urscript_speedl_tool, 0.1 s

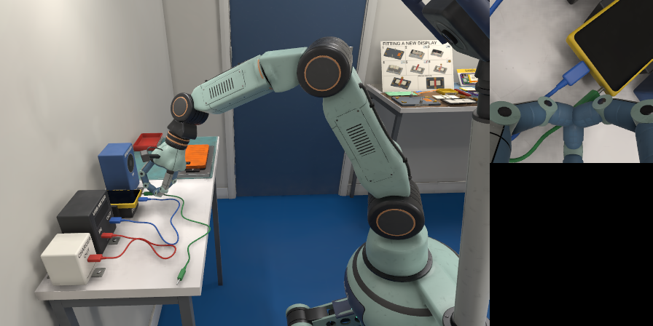R -253 473 722, -44 88 -21, -43 0 91, 0, tips 0 -4 134, 7 5 131, -6 6 134. Base. Camera 516, -1 47 88, 100 2 0

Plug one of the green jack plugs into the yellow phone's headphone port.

speedl(in_tool([0.015, 0.005, 0.019, 0.00, 0.00, 0.00]), a=5)
rq_move(206)
set_thumb([0.000, 0.000, 0.000])
set_index([0.000, 0.000, 0.000])
set_middle([0.001, 0.001, 0.009])
set_base([0.000, 0.000, 0.00])
